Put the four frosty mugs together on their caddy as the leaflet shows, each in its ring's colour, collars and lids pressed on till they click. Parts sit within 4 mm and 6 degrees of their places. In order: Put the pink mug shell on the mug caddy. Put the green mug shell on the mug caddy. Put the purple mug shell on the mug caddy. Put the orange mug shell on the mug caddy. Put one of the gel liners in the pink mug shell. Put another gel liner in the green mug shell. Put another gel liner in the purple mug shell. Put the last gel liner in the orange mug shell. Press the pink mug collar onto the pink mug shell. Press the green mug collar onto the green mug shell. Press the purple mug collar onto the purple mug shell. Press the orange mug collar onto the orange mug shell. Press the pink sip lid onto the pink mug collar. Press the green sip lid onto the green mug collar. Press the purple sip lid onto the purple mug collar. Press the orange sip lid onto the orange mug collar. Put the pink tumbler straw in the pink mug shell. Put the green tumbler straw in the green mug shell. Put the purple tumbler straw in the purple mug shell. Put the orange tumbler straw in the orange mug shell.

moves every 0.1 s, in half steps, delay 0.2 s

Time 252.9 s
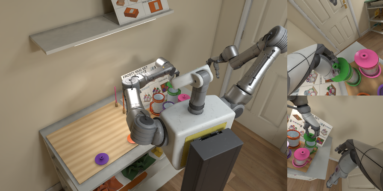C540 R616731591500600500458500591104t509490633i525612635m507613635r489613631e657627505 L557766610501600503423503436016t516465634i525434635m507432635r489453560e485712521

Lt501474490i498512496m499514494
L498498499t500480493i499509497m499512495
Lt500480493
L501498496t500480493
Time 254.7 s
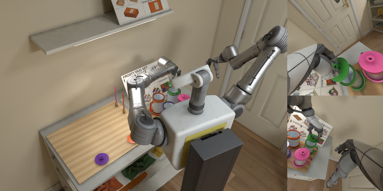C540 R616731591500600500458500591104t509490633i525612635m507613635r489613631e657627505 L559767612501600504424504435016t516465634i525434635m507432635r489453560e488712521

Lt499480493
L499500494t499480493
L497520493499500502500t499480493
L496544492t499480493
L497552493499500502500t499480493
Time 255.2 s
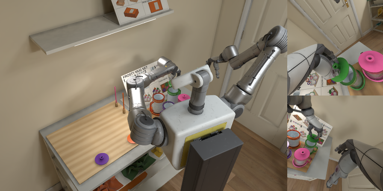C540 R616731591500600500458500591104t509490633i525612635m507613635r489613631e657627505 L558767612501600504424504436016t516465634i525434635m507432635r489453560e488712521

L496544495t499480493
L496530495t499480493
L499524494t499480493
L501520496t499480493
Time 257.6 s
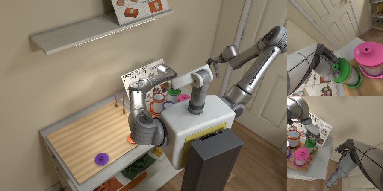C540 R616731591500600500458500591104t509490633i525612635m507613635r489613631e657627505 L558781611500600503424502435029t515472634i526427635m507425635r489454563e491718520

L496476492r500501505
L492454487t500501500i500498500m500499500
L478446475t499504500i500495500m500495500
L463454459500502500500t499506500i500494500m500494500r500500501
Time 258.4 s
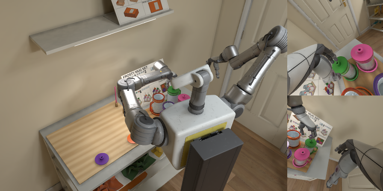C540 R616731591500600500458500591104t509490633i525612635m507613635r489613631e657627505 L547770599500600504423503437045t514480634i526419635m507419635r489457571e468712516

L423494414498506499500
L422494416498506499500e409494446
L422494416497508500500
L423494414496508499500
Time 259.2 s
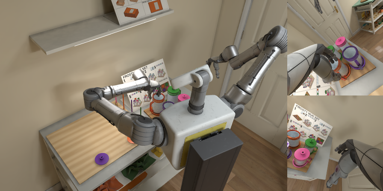C540 R616731591500600500458500591104t509490633i525612635m507613635r489613631e657627505 L515767565501600505417504444045t514480634i526419635m507418635r489457571e428711490

L423496414497506500500e441476417
L423498414498508499500e446470413
L422504416498508499500
L422510416497508500500
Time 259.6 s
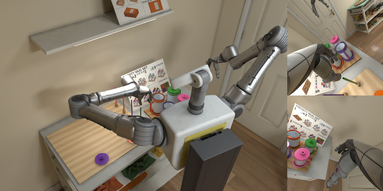C540 R616731591500600500458500591104t509490633i525612635m507613635r489613631e657627505 L499766548502600505414504448045t514480634i526419635m507418635r489457571e414706471

L424522417497508500500
L426532421497508500500
L427540422497508500500
L429544423498508499500
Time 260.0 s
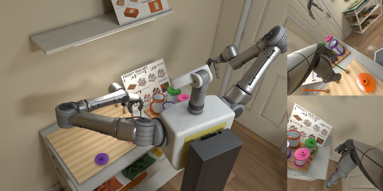C540 R616731591500600500458500591104t509490633i525612635m507613635r489613631e658627505 L485770533502600505412504453045t514480634i526419635m507418635r489457571e408703456

L430544422498506499500
L430544422497506500500
L429544423499506502500e497482432
L429544423499506502500
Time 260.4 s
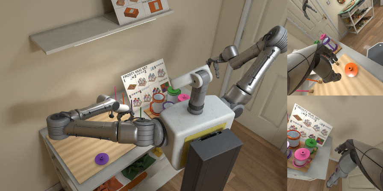C540 R615731591500600500458500591104t509490633i525612635m507613635r489613631e657627505 L468780515503600504410504458045t514480634i526419635m507418635r489457571e403701432

L429542423499506502500
L431542425497506500500
L431542425498506499500
L431542425500506500500
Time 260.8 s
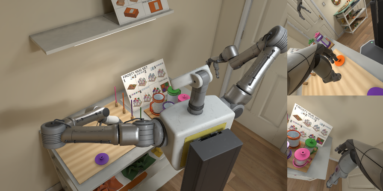C540 R615731591500600500458500591104t509490633i525612635m507613635r489613631e657627505 L453789499502600504408504462045t514480634i526419635m507418635r489457571e404697417

L432542426499504502500
L438538432497504500500
L452530447
L469520464499502502500
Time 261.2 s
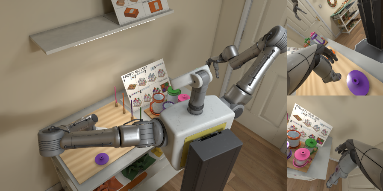C540 R615731591500600500458500591104t509490633i525612635m507613635r489613631e657627505 L440797485503600504407504464045t514480634i526419635m507418635r489457571e405696409

L482510477
L491504489
hold
hold
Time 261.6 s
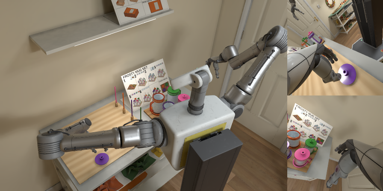C540 R615731591500600500458500591104t509490633i525612635m507613635r489613631e657627505 L434801479503600504406504465045t514480634i526419635m507418635r489457571e406696405

L501498498
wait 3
L503498500
L504500501
hold
hold
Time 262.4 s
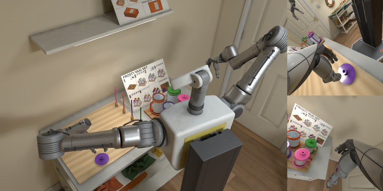C540 R615731591500600500458500591104t509490633i525612635m507613635r489613631e657627505 L434801478502600503406503465045t514480634i526419635m507418635r489457571e406696405

hold
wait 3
L501520498e496514517
L501542498
L500554500
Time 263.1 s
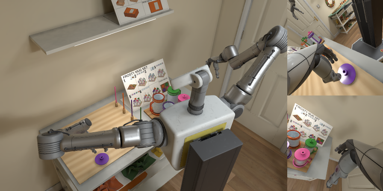C540 R615731591500600500458500591104t509490633i525612635m507613635r489613631e658627505 L434803478503600503406503465045t514480634i526419635m507418635r489457571e405696406

L501554498
L501544498
L501532498
L501526498
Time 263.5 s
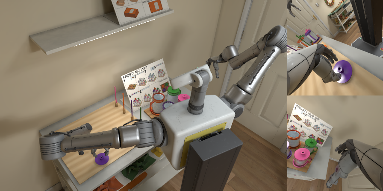C540 R615731591500600500458500591104t509490633i525612635m507613635r489613631e658627506 L434813479503600503406504465045t514480634i526419635m507418635r489457571e405702409

L503522500
L501512498
hold
L501498498
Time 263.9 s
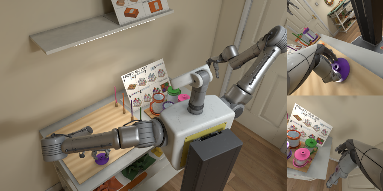C540 R615731591500600500458500591104t509490633i525612635m507613635r489613631e658627506 L434819479503600503406504465045t514480634i526419635m507418635r489457571e405707410

hold
Lt500497500i500501500m500501500
Lt501494500i500504500m500505500
Lt502490500i500508500m500508500
Lt502489500i500510500m500510500
Lt502490500i500511500m500511500
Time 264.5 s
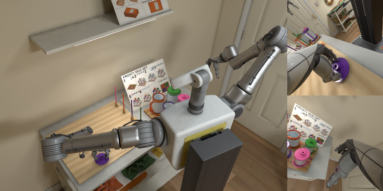C540 R615731591500600500458500591104t509490633i525612635m507613635r489613631e658627506 L434819479502600503406503465041t514477634i526420635m507420635r489457571e405708410

Lt501491500i500511500m500511500
Lt500494498i499503499m500503499r500500499
Lt501483494i498506497m500506496r500500497
Lt503471488i498511495m499511493
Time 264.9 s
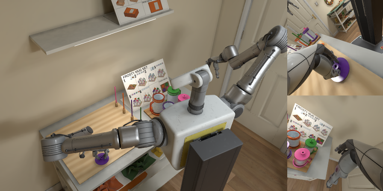C540 R615731591500600500458500591104t509490633i525612635m507613635r489613631e658627506 L434819479502600503406503465019t516467635i526432636m507431636r489457571e405708410

Lt503471488i498513495m499513494r500500497
Lt503472488i498515495m499515494r500500497
Lt502473489r500500497
Lt502473489r500500497
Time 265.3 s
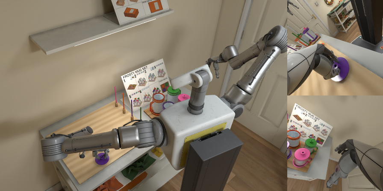C540 R615731591500600500458500591104t509490633i525612635m507613635r489613631e658627506 L434819479502600503406503465016t516463633i526432635m506431634r489456568e405708410

Lt501478491i498513496m500512495r500499497
Lt501477491i498512496r500499497
L503494500t501477491r500499497
L505474503t501477491
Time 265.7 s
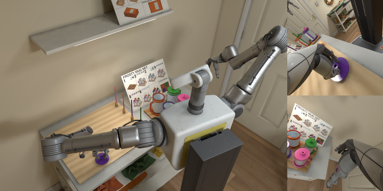C540 R615731591500600500458500591104t509490633i525612635m507613635r489613631e658627506 L434819479502600503406503465015t516464633i526432635m506432634r489456564e405708410

L513450509500502500500t501477491r500499498
L532440525500504500500t501477491e496468512
L553444539500508500500t501477491r500498499
L570452554500512500500t501476491i498513496
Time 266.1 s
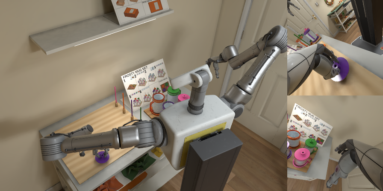C540 R615731591500600500458500591104t509490633i525612635m507613635r489613631e658627505 L435812480502600503406503466015t516464633i526432635m506432634r489455561e404703410

L581460562500512500500t501476491
L588466566501514498500t501476491
L588466566501514498500t501476491m500512495
L588464566500516500500t501476491e502524584
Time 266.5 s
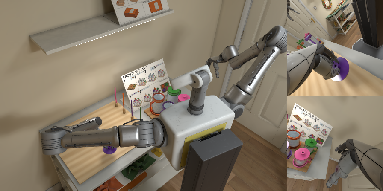C540 R615731591500600500458500591104t509490633i525612635m507613635r489613631e657627505 L450803492502600503404503474015t516464633i526432635m506432634r489453560e403705420

L589464565500516500500t500479492i498511496m500511496e506520592
L588466566501518498500t499482494i498510497m501509497e511522596
L588466566501518498500t499482494e516518599
L586464565501518498500t499482494
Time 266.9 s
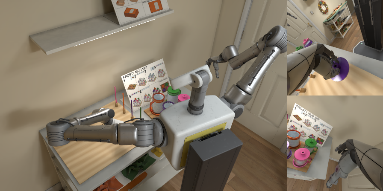C540 R615731591500600500458500591104t509490633i525612635m507613635r489613631e657627505 L467797505503600502401503484015t516464633i526432635m506432635r489453560e404708434

L586464565503518500500t500478491i498511496m499511495
L586464565503518500500t500475490i497513496m499512495
L586464565500518500500t501473489i497513495m499513494
L586466565500518500500t501473489i497514495m500514494e552506607
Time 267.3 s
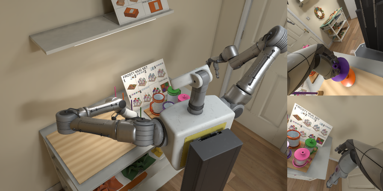C540 R615731591500600500458500591104t509490633i525612635m507613635r489613631e657627505 L487789521503600502400503499016t516464633i526432635m506432635r489453560e410712460

L586466565501518498500t500473489i498515495e559498605
L586464565501516498500t500473489
L586464565503516500500t500473489
L585466564503516500500t500473489
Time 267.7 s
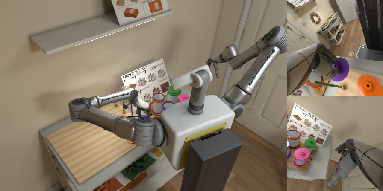C540 R616731591500600500458500591104t509490633i525612635m507613635r489613631e658627505 L506782535504600501401504513015t516464633i526433635m506432635r489453560e422712482

L586464562501516498500t500473489
L585464564501514498500t500473489e590488585
L585466564502514501500t500473489
L581466562502512501500t500473489
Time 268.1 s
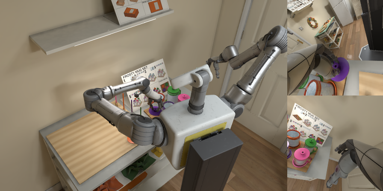C540 R616731591500600500458500591104t509490633i525612635m507613635r489613631e658627505 L522776548504600501403504523015t516464633i526433635m507432635r489453560e435712496

L576466556503510500500t500473489
L558474543503506500500t500473489
L537482528503504500500t500473489
L518490513t500473489
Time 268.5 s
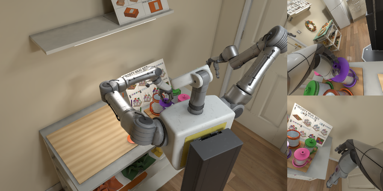C540 R616731591500600500458500591104t509490633i525612635m507613635r489613631e657627505 L539769562504600500405504532015t516464633i526433635m507432635r489453560e454710511

L509494504t500473489
L502496501t500473489
Lt500473489
L500498497t500473489
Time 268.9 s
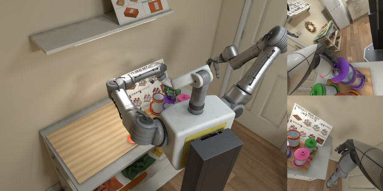C540 R616731591500600500458500591104t509490633i525612635m507613635r489613631e657627505 L545767566504600501406504534015t516464633i526433635m507432635r489453560e461709514

Lt500473489
Lt500473489
Lt500473489
L496498495t500473489e503494502
Lt500473489
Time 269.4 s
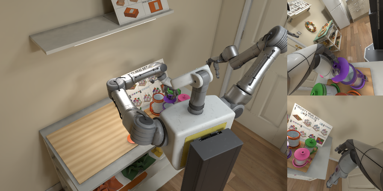C540 R616731591500600500458500591104t509490633i525612635m507613635r489613631e657627505 L545767567504600501406504534015t516464633i526433635m507432635r489453560e461709514

L496498495t500473489
Lt500473489
Lt499473489
Lt499473489
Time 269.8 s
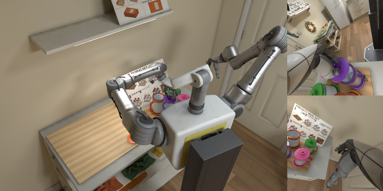C540 R616731591500600500458500591104t509490633i525612635m507613635r489613631e658627505 L545767566504600501406504534015t516464633i526433635m507432635r489453560e461708514

Lt499473489
Lt499473489
Lt499473489
Lt499473489
Lt499473489
Lt499473489
Lt499473489
L500512497t499473489
L500536497t499473489
L500550497t499473489
L498546499t499473489
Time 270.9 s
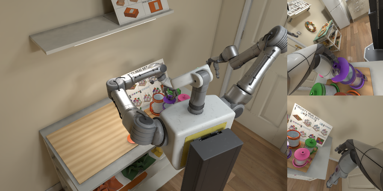C540 R616731591500600500458500591104t509490633i525612635m507613635r489613631e658627505 L545769566504600501406504534015t516464633i526433635m507432635r489453560e461709514

L500536497t499473489
L498526496t499473489
L498522496t499473489
L500522497t499473489
